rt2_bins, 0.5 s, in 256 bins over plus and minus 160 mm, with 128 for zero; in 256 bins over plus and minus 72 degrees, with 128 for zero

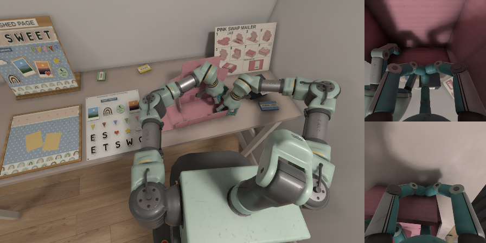R 515 -169 12, 8 9 -99, -96 28 -5, 5, tips 0 -6 133, 6 3 130, -15 10 132. L 575 -138 66, 12 -47 -87, 74 63 -24, 0, tips 0 8 132, 4 -4 131, -8 -5 131. Base. Camera -26 175 822, 52 -11 -85, -10 -99 7

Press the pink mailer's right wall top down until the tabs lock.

0 128 128 128 128 128 128 246 128 128 128 128 128 128 128 128 128 128 128 118 128 128 128 255 128 128 128 128 128 128 128 128 128 128 128 128
